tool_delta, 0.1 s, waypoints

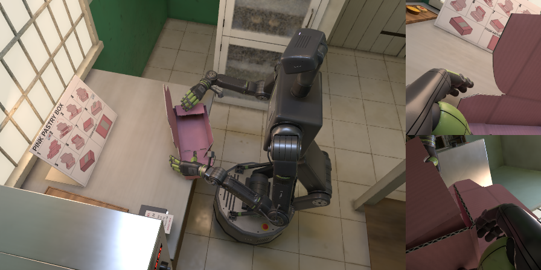R -29 1214 996, -69 52 -49, 0 -69 -73, 55, tips 15 12 124, 21 82 126, 4 82 126, -12 82 121, -28 84 109. L -37 1241 726, -27 46 84, 96 4 29, 96, tips 15 11 123, 21 -104 125, 4 -105 125, -13 -105 121, -28 -103 103. Base. Camera 2075, 4 83 56, 100 -4 0

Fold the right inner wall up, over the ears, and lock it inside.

R500500500501501500501t500500500i500499500m500500500r500500500l500500500 L499499498497487520498t500497501i500503501m500503500r500503500l500501501 B500500500
